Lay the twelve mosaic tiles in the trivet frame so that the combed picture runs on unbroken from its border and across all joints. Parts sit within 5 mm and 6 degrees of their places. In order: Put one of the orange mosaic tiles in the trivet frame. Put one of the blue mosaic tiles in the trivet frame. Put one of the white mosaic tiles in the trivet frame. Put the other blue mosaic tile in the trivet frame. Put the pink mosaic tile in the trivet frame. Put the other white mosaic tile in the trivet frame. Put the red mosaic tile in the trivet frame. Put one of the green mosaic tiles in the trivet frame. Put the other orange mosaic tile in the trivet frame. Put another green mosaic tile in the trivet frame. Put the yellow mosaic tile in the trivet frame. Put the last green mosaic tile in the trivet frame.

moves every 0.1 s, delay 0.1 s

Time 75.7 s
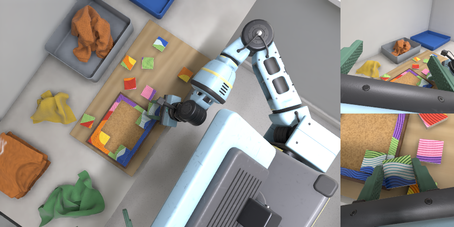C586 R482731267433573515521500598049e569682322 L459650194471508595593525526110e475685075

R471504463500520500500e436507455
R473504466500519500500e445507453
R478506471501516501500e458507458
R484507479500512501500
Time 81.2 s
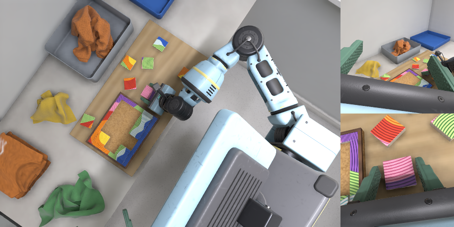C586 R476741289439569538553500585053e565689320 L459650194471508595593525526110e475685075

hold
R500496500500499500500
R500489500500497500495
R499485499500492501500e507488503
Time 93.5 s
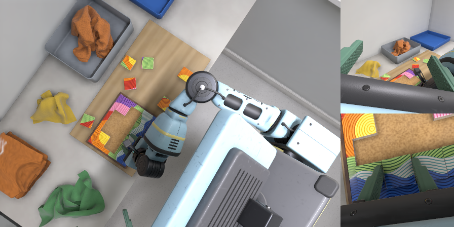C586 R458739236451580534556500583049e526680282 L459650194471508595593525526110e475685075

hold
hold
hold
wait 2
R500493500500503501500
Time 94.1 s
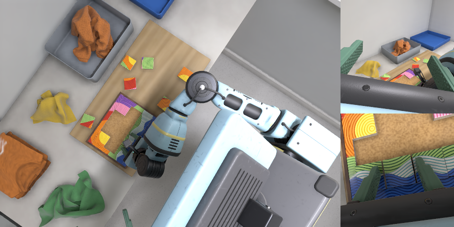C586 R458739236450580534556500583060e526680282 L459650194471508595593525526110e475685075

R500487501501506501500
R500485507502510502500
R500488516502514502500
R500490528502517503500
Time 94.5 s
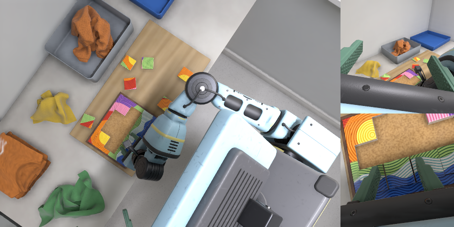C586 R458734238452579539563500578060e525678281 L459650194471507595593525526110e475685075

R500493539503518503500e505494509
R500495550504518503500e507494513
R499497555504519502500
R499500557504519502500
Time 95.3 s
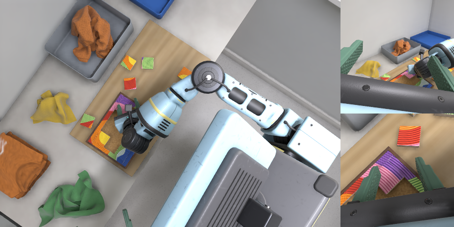C586 R459731278476571566594500534060e530677290 L459650194471508595593525526110e475685075

R500508544504517500500
R500508532503513500500
R500508520502508501500
R500505509502504501500
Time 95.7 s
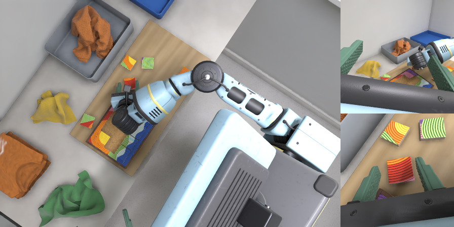C586 R459735297493567574599499510060e530681291 L459650194471508595593525526110e475685075

R499502503
hold
hold
hold
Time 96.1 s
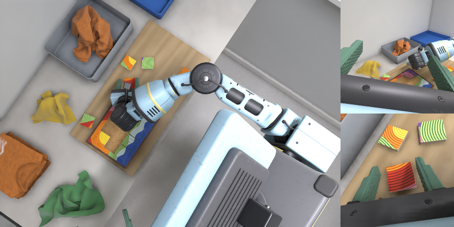C586 R459736299495566575600500507060e530683290 L459650194471508595593525526110e475685075

hold
R500506498
R500513496
R500514497
R500509499
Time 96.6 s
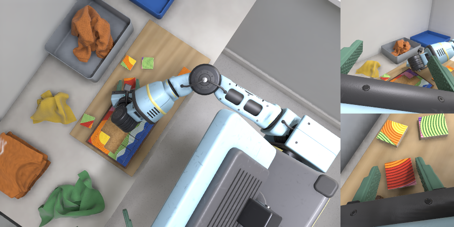C586 R459740298495566575600500507060e530684289 L459650194471508595593525526110e475685075

R500504500
hold
hold
hold
R500500500500499500486
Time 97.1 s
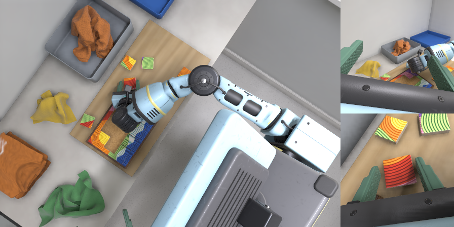C586 R459741298495566575600500507060e529686289 L459650194471508595593525526110e475685075

hold
hold
hold
R500496500500499500500
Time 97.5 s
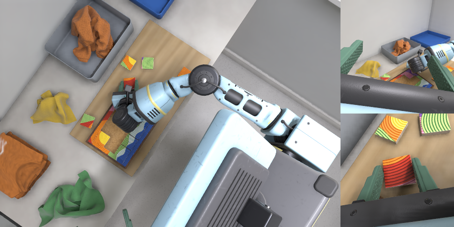C586 R459741298494566575600500508049e529685289 L459650194471508595593525526110e475685075

R500489500500497500495
R500485499500493500500
R499486498499488500500
R498489496499484500500e511484515
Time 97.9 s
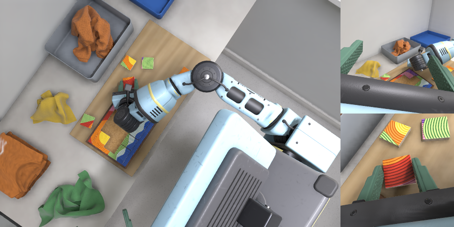C586 R459737298489566574599500515049e531683291 L459650194471508595593525526110e475685075

R497490494500482500500
R496492491500482499500
R496494490500482499500
R495495490500481500500
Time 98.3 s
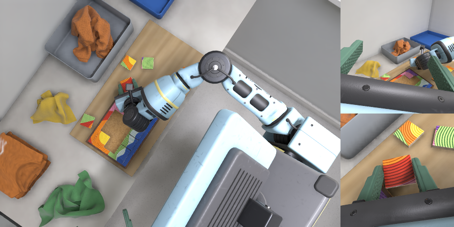C586 R457733295470566569591499540049e536677297 L459650194471507595593525526110e475685075

R496496490499481500500
R496497489499481500500
R495497488500481500500
R495498489500481500500
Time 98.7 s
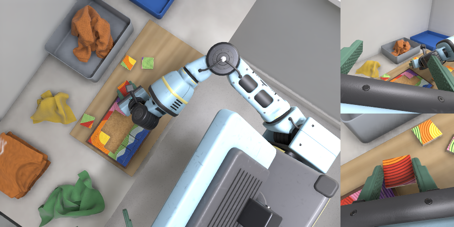C586 R455731290452566557576500564049e541675303 L459650194471508595593525526110e475685075

R496498489500481500500
R496498489499481500500e512494510
R496499489499481500500
R496500489500481500500
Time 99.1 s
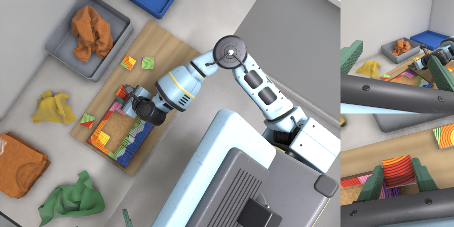C586 R453730286438566542556500583049e546673307 L459650194471508595593525526110e475685075

R496500489500481500500
R496499488499481500500
R496499489499482500500e510496507
R496500488500481500500
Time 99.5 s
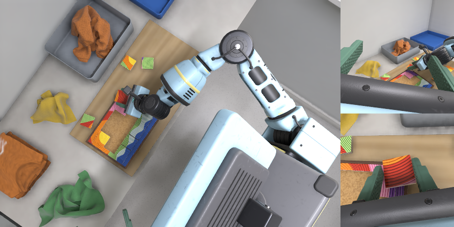C586 R451730281429567523530500595049e551673311 L459650194471508595593525526110e475685075

R496500489500481500500
R496500489499481500500
R496499489499482501500
R497500489500481500500e502491500 Le500500500
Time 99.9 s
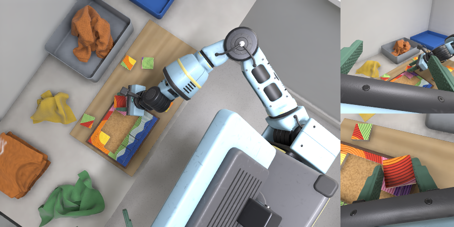C586 R449730276425566502502500600049e554672313 L459650194471508595593525526110e475685075

R497501489500481500500e500486497
R497500489500482500500e497486495
R498501490500483500500
R497499490500484500500e496496496
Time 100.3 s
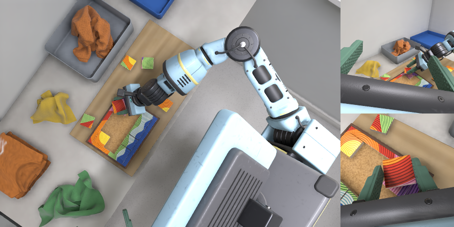C586 R448730271427566482475500597049e554667312 L459650194471508595593525526110e475685075

R496501491500484500500e499514502
R496501491500484500500e501529506
R497501490500483500500
R498503489500481500500
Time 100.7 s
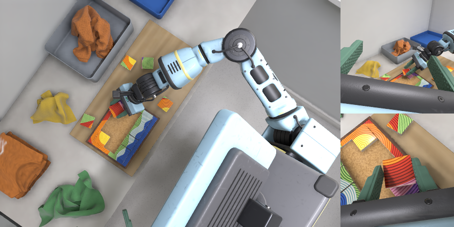C586 R446730267434567465453500588049e553672312 L459650194471508595593525526110e475685075

R497503488500481501500
R497503488500481501500
R497504489500481500500
R497505491500482500500
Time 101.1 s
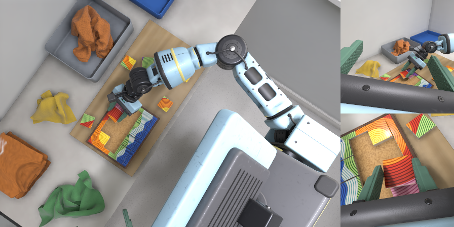C586 R445732262446566448431500572049e550685311 L459650194471508595593525526110e475685075

R498506493500486500500
R499507495500491500500
R500505498500495500500
hold
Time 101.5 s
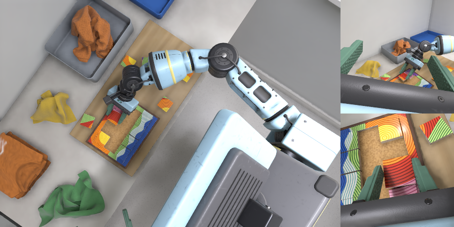C586 R445734260456566439419500558049e545691306 L459650194471508595593525526110e475685075

hold
R500503498501499500500
R500506497500497500500
R500508498500498500500
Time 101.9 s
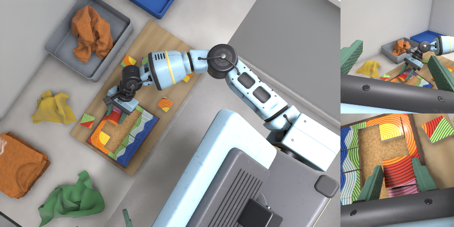C586 R445735259458566438417500557049e544692306 L459650194471508595593525526110e475685075

R500509500
R501507501
R500504502
hold
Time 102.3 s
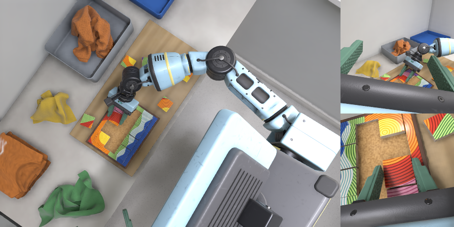C586 R445739259458566438417500556049e544694305 L459650194471508595593525526110e475685075

hold
hold
R500500500500500500511
hold
hold
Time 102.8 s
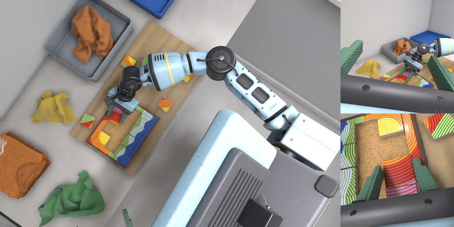C586 R445739259458566438417500556057e544695305 L459650194471508595593525526110e475685075

hold
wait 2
R500493500500502500500
R500487501500505500500
R503486505501510500500
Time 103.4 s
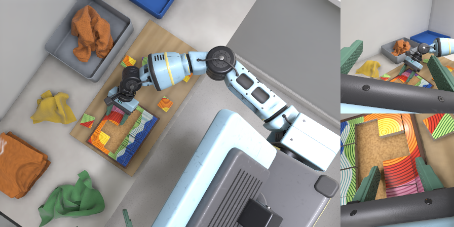C586 R444738259458566438418500557060e544694305 L459650194471508595593525526110e475685075

R508489510501514500500
R514490518500516500500
R520492524500517499500e528476522
R525494530500518499500e533472522
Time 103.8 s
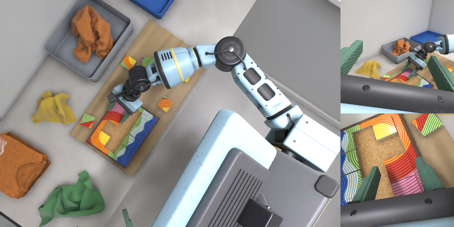C586 R448732264447567448430499571060e551687312 L459650194471507595593525526110e475685075

R528496534500518499500
R529498535500518499500
R529500535501518499500
R529501535501518499500
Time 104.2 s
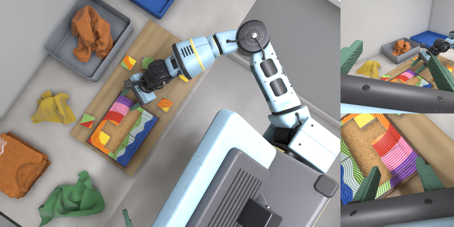C586 R459731278436568464451500587060e566676320 L459650194471507595593525526110e475685075

R529502535500518498500
R529504535500518498500
R529506535500518499500e533500508
R526507532500518499500e530505507
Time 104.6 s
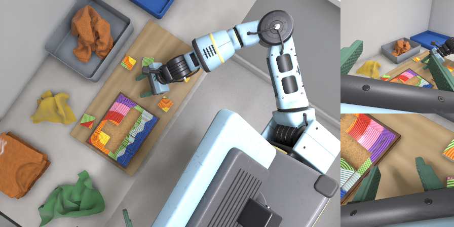C586 R472732293430569483476500597060e581670324 L459650194471507595593525526110e475685075

R522508527500516499500e523509505
R516508520500513499500
R511509514500509499500
R505506507
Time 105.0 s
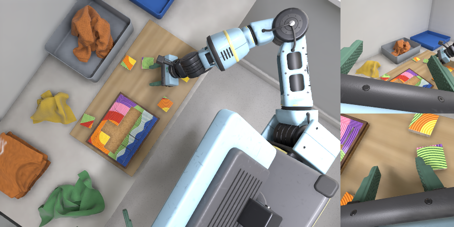C586 R482735304428570499499500600060e592673326 L459650194471507595593525526110e475685075

hold
R500500500500501500500
hold
hold
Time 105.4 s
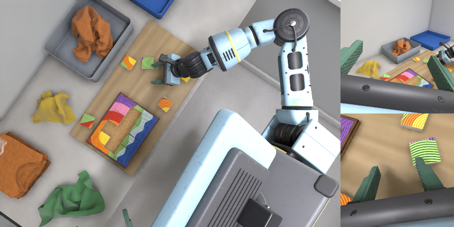C586 R483736306429570502503500600060e593674327 L459650194471508595593525526110e475685075

R492502515
R483504529500501500500
R480506532e484496498
R483507527500501500500e485497498
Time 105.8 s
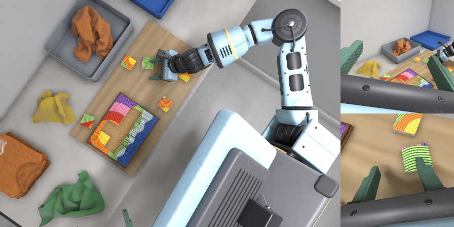C586 R480737312429570503504500600060e591674326 L459650194471508595593525526110e475685075

R491508516e490500499
R498510505
R500506500
hold
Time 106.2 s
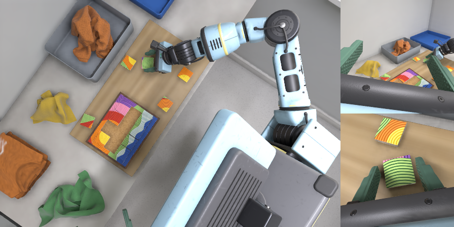C586 R475741319429570503505500600060e586674326 L459650194471508595593525526110e475685075

hold
R500500500
R500500500500500500486
hold
hold
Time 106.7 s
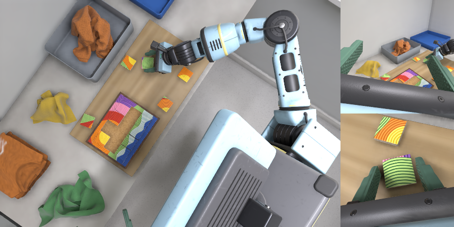C586 R475741319429570504505500600059e586674326 L459650194471508595593525526110e475685075

hold
R500499500
R500493500500502500495
R500487499500503500500
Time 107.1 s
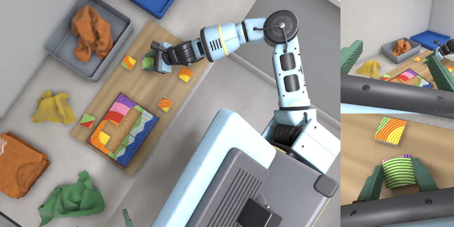C586 R475741319429570504505500600049e586674326 L459650194471508595593525526110e475685075

R498484494500506500500
R496486487500509500500
R493488476501510500500
R492490467501511500500e479498496
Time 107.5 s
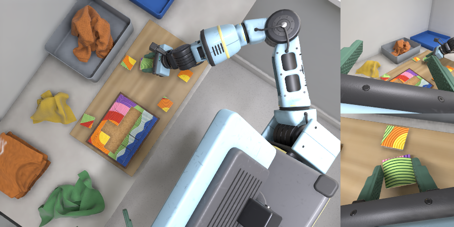C586 R474735316430570511516500599049e586673326 L459650194471508595593525526110e475685075

R490492458500512500500e468496492
R488494452500512500500e463499488
R488498450500512500500e456500484
R488499450500512500500e452500479
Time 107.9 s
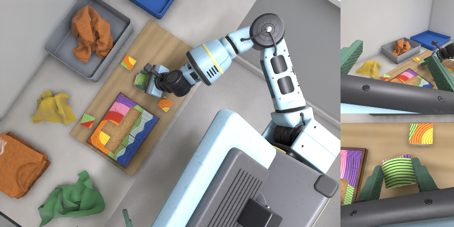C586 R470732297433570523532500595049e574673322 L459650194471508595593525526110e475685075

R488500450500511500500e452500475
R489502451500511500500e452503471
R489503456500511500500e455503468
R491507461500510500500
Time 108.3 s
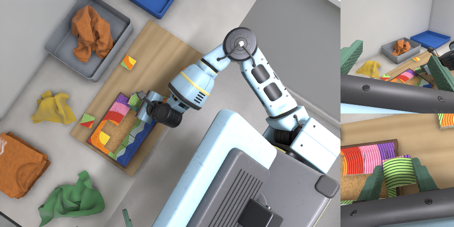C586 R465733276437570534548500588049e553673313 L459651194471508595593525526110e475685075

R493505472501508500500
R497509481500506500500
R498504491
hold
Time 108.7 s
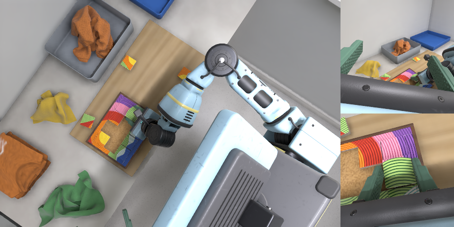C586 R462735265442570541557500582049e540676302 L459650194471508595593525526110e475685075

hold
hold
R500503500
R499505500500499500500
R499508500
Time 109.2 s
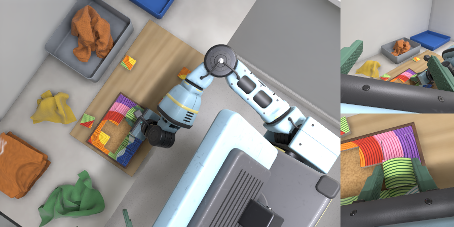C586 R462736265441570541557500582049e540677301 L459650194471508595593525526110e475685075

R500508500
R501506501
R501503501
hold
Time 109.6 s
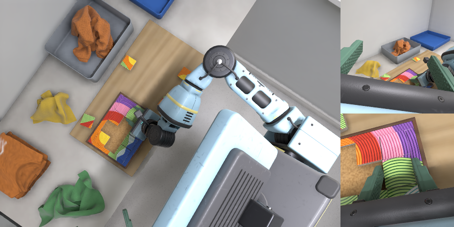C586 R462739265441570540557500582049e540679302 L459650194471508595593525526110e475685075

hold
hold
R500500501500500500511
hold
hold
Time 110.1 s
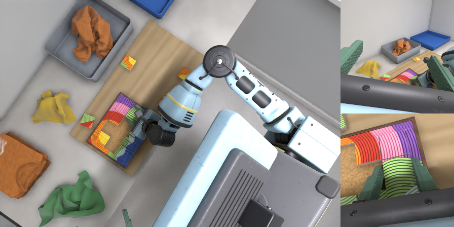C586 R462739265441570540556500583052e540679302 L459650194471508595593525526110e475685075

hold
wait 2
R500494500
R500487501501500500500
R499485506
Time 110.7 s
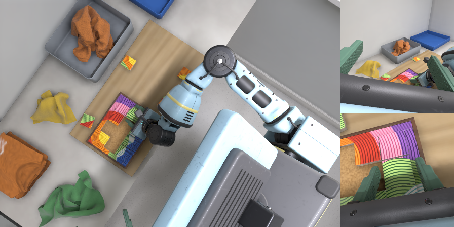C586 R462738265441570540556500583060e540678302 L459650194471508595593525526110e475685075

R499488513
R497491525500500501500
R496493535e518493516
R495495543501500501500e521495518
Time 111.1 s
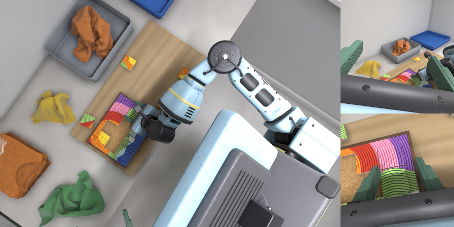C586 R461733271441569541556500583060e543675305 L459650194471507595593525526110e475685075

R494497548501500501500e523496518
R494499551501500501500
R494500551
R495505550501500501500
